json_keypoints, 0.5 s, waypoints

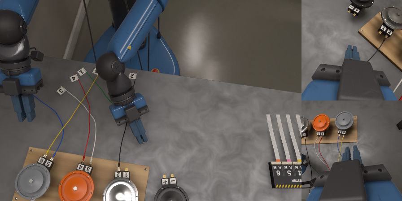R 572 -185 119, 67 0 -74, 0 -100 0, 12. L 599 108 18, 68 36 -64, 48 -88 1, 4. Camera 773 140 775, -36 -1 -93, -3 100 0
{"right": {"points": [492.1, -185.7, 208.0, 572.2, -169.6, 118.7, 572.3, -201.4, 118.8]}, "left": {"points": [518.3, 64.5, 95.4, 605.1, 97.7, 18.5, 593.7, 118.7, 18.4]}}

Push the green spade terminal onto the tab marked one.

{"right": {"points": [492.3, -185.9, 208.0, 572.4, -169.8, 118.7, 572.5, -201.6, 118.7]}, "left": {"points": [520.8, 72.3, 133.2, 611.4, 92.3, 56.0, 602.8, 115.7, 56.0]}}
